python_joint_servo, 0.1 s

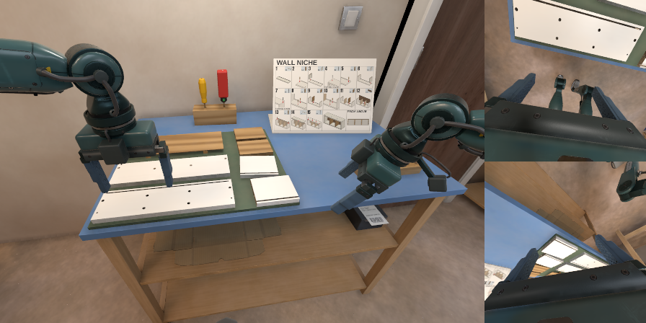R joints 97 70 -94 115 -80 67 -17, 446 -243 934, 22 37 -90, -87 50 -1, 110. L joints 127 38 -122 104 -64 77 58, 446 180 976, 0 0 -100, 7 -100 0, 110. Torso joints 323. Base. Head -4 37. Camera 116 -5 1266, 80 -5 -60, -6 -100 0
right.servo_j([1.695, 1.229, -1.639, 2.000, -1.391, 1.173, -0.299])
right.gripper.move(0.110)
left.servo_j([2.215, 0.667, -2.137, 1.807, -1.109, 1.350, 1.014])
left.gripper.move(0.110)
torso.move(0.323)
base.move(0.000, 0.000, 0.000)
head.move(-0.062, 0.644)

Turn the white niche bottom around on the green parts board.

left.servo_j([2.181, 0.619, -2.171, 1.721, -1.102, 1.314, 1.247])
